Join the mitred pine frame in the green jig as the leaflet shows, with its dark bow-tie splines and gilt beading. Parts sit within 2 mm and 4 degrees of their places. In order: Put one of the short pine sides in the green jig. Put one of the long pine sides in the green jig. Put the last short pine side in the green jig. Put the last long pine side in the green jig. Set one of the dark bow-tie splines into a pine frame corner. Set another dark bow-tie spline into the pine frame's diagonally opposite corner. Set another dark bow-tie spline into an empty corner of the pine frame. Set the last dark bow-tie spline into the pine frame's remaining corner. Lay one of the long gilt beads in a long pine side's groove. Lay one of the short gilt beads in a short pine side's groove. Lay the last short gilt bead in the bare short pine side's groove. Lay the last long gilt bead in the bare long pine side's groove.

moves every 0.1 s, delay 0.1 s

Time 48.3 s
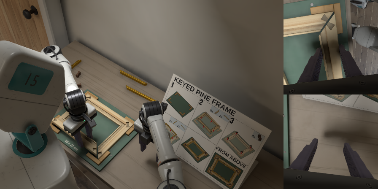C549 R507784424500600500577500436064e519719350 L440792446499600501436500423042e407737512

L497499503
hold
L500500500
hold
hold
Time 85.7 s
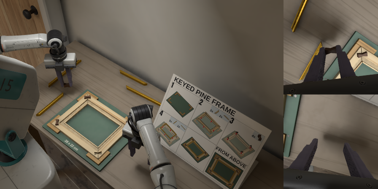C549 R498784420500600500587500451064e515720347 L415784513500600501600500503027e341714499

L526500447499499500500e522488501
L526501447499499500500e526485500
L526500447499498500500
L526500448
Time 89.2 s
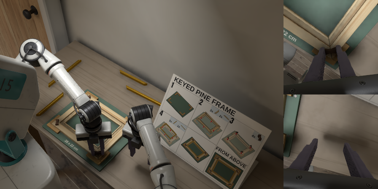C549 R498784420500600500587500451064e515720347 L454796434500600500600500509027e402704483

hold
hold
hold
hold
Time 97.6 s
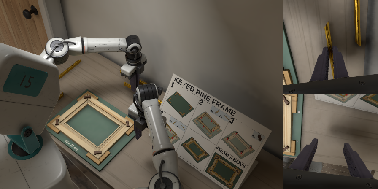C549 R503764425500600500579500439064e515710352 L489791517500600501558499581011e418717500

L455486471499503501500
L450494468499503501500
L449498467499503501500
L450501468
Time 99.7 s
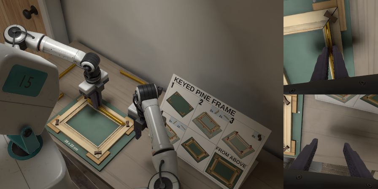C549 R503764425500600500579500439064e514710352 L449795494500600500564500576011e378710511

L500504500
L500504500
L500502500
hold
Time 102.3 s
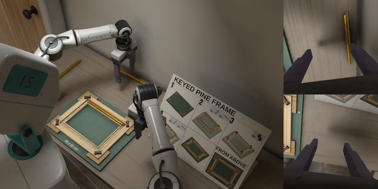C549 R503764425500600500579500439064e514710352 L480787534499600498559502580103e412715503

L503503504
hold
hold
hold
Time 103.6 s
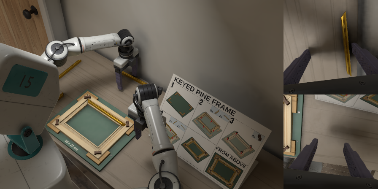C549 R503764425500600500579500439064e514710352 L481801536500600500559501581103e415723502

hold
L500500500500500500460
L500500500500500500460
L500500500500500500460
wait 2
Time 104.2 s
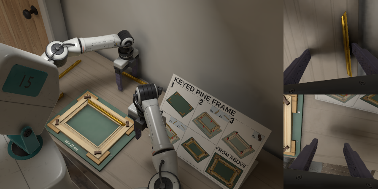C549 R503764425500600500579500439064e514710352 L481801536500600500559500580082e415723502

L500500500500500500460
L500500500500500500460
L500500500500500500460
L500500500500500500460
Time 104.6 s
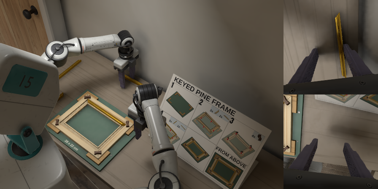C549 R503764425500600500579500439064e514710352 L481801536500600500559500580060e415723502

L500500500500500500460
L500500500500500500462
hold
hold
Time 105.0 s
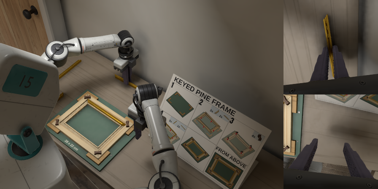C549 R503764425500600500579500439064e514710352 L481801536500600500559500580011e415723502

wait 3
L500489500
L499478497500501500500
L497470485500508500500
L495468472500515500500
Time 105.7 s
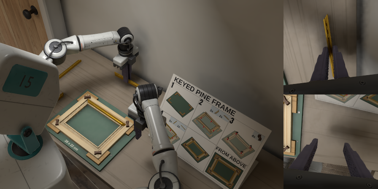C549 R503764425500600500579500439064e514710352 L481793534500600500564500577011e412718503

L492474458500523500500
L490485448499529500500
L489493444499531500500e481486504
L489498443499531501500e487488501
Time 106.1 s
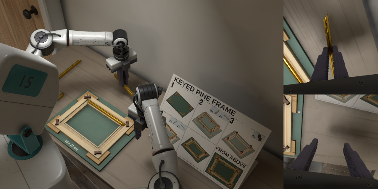C549 R503764425500600500579500439064e515710352 L477785515501600501586499551011e404711506

L489500442499532501500
L489501442499532501500
L489501442499532501500
L489501442499532500500
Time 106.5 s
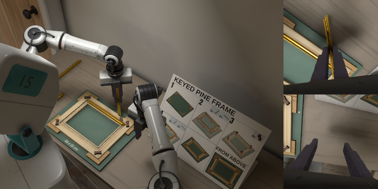C549 R503764425500600500579500439064e515710352 L471785487500600501600500498011e399706505

L489501442499532500500
L490501443499532501500
L490503445499530501500
L491505451499526501500e518495490
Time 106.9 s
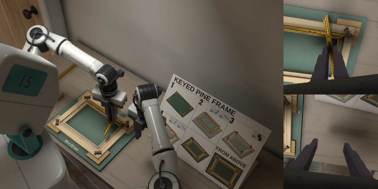C549 R503764425500600500579500439064e514710352 L466785462500600501587500452011e405705503

L494509466499518500500
L497512482499510500500
L499509493499504500500
hold
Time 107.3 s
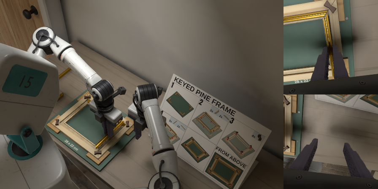C549 R503764425500600500579500439064e514710352 L464790452500600500577500436011e410705500

L500500500
hold
L500501501
L502502503500500501500
L504503505
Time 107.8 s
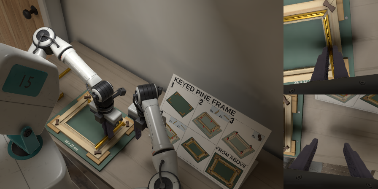C549 R503764425500600500579500439064e514710352 L465790452499600500577500436011e410705500

L503506504
L501507502
L500507500
L500506500
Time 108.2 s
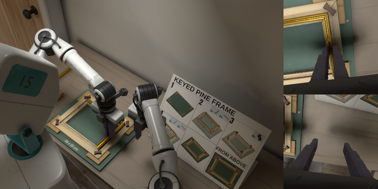C549 R503764425500600500579500439064e514710352 L465793453499600500577501436011e411707501

L501505501
L501504501
L500504500
L500505500
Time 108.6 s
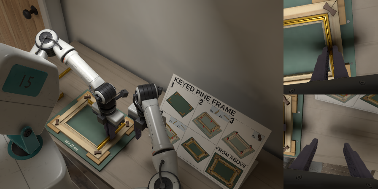C549 R503764425500600500579500439064e514710352 L466795454499600500577501436011e411708501

L500504500
L500503500
L500502500
hold
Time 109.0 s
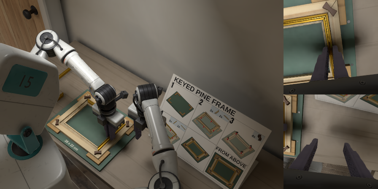C549 R503764425500600500579500439064e514710352 L466796454500600500577501436011e411708501

hold
L500501500500500501525
hold
hold
hold
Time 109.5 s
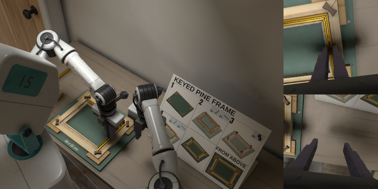C549 R503764425500600500579500439064e514710352 L466796454499600501577501436011e412708501

hold
hold
hold
hold
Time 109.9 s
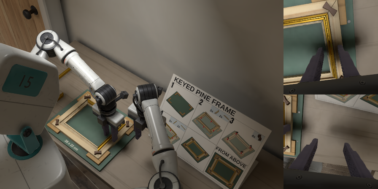C549 R503764425500600500579500439064e514710352 L466796454499600501577501436036e412708501

L500491500
L497481502
L483480511
L467484522
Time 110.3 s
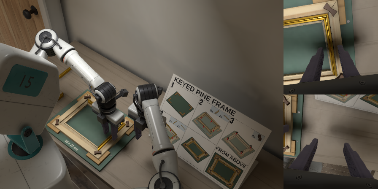C549 R503764425500600500579500439064e515710352 L464791454499600501577501436036e407706502

L458489528500499500500
L454494531500499500500e442504517
L453498532e439508513
L453499532
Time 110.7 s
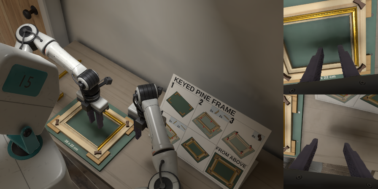C549 R503764425500600500579500439064e515710352 L448787466500600500577500437036e388707509

L453499532500499501500
L452499532
L452499532
L452499533501499501500
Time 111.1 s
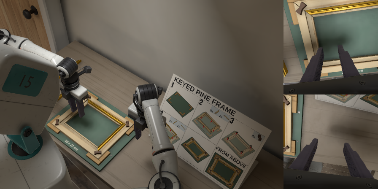C549 R503764425500600500579500439064e515710352 L425786481500600500578500437036e351720510

L453499533
L453499532
L455500531
L459501528500499501500e468533474
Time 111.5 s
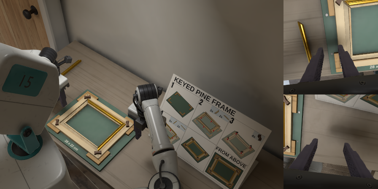C549 R503764425500600500579500439064e515710352 L407786494500600500579500438036e333733502

L471505520e480521481
L483509512e488508488
L492506506
L498502502
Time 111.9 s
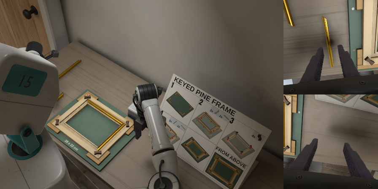C549 R503764425500600500579500439064e515710352 L393788503500600499579500439036e322743492

hold
hold
L500508500
L500516500
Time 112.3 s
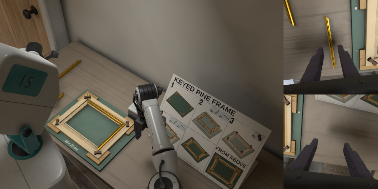C549 R503764425500600500579500439064e515710352 L393789503500600500579500439036e322743492

L500521501
L500523501
L500520500
L500515499
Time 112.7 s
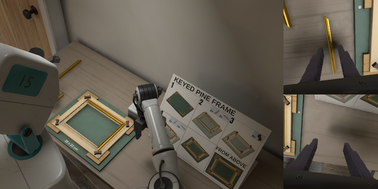C549 R503764425500600500579500439064e515710352 L393798503499600500579500439036e320743491

L500508500
L500502500
hold
L500500500500500500464
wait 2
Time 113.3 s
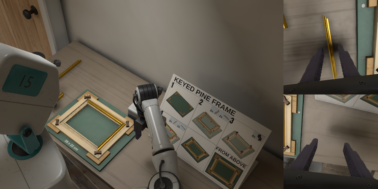C549 R503764425500600500579500439064e515710352 L393801503499600500579500439036e320743490

hold
hold
hold
hold
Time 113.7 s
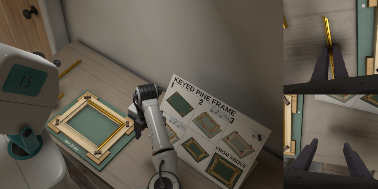C549 R503764425500600500579500439064e515710352 L393801503499600500579500439011e320743490

hold
L501489500
L503477499
L511469494e513495514
L521466488500501500500
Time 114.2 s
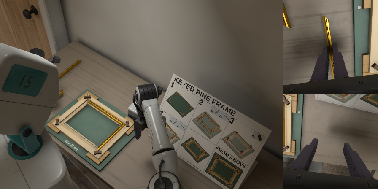C549 R503764425500600500579500439064e515710352 L395792502500600500579500439011e323742493

L535475481500502500500
L545487474500502500500
L547497473
L544503476499501499500
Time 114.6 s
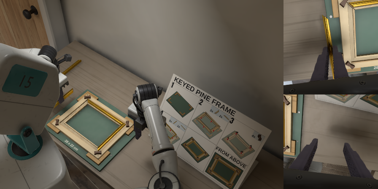C549 R503764425500600500579500439064e514710352 L413785492499600501578502437011e341728506

L530510483499501499500
L516514491499501499500
L506510497
hold
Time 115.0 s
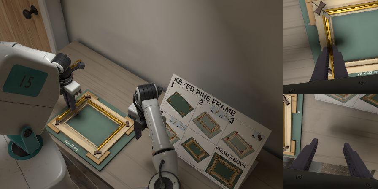C549 R503764425500600500579500439064e514710352 L422789487499600500577500436011e351723510

hold
hold
L502502503
L504504505500500501500
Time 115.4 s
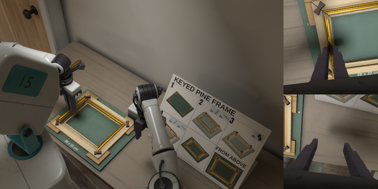C549 R503764425500600500579500439064e514710352 L422790487500600500577500436011e350724510

L503506503e506495501
L501507501
L500506501
L500506500
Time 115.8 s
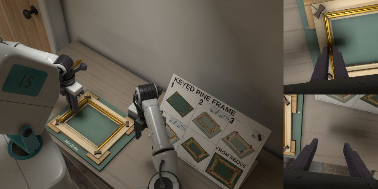C549 R503764425500600500579500439064e515710352 L423793488499600500577501436011e352723510

L500506500
L501505501
L501504501
L500504500
